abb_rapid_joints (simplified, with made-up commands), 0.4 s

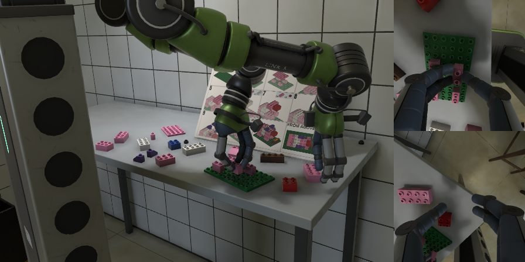R joints 28 -12 87 42 -74 85, 368 -297 803, 0 0 -100, -57 -82 0, 42, tips 0 -30 146, 12 29 146, -12 29 147. L joints -53 11 59 28 -93 49, 277 -113 787, 6 1 -100, -100 -1 -6, 9, tips 0 11 144, 12 -16 146, -12 -16 146. Torso joints 786. Base. Camera -265 -711 1138, 56 77 -31, 80 -60 -6
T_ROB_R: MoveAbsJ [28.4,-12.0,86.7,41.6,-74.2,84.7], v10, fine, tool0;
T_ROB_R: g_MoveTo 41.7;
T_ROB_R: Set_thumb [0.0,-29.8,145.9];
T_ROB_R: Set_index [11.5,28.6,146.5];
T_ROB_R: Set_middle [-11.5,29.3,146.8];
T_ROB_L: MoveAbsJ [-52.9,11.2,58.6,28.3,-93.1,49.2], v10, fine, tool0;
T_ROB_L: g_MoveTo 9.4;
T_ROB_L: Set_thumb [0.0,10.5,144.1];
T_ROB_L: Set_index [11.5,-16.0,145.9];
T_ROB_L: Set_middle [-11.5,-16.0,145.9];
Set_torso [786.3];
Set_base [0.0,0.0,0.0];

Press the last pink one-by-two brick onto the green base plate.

T_ROB_R: g_MoveTo 41.4;
T_ROB_R: Set_thumb [0.0,-30.0,145.4];
T_ROB_R: Set_index [11.5,28.2,146.5];
T_ROB_R: Set_middle [-11.5,29.9,147.0];
T_ROB_L: MoveAbsJ [-53.1,11.1,57.0,27.7,-90.9,47.7], v30, fine, tool0;
T_ROB_L: g_MoveTo 0.0;
T_ROB_L: Set_thumb [0.0,-9.5,134.1];
T_ROB_L: Set_index [11.5,2.0,138.1];
T_ROB_L: Set_middle [-11.5,2.0,138.1];
Set_base [-0.1,-0.1,0.0];
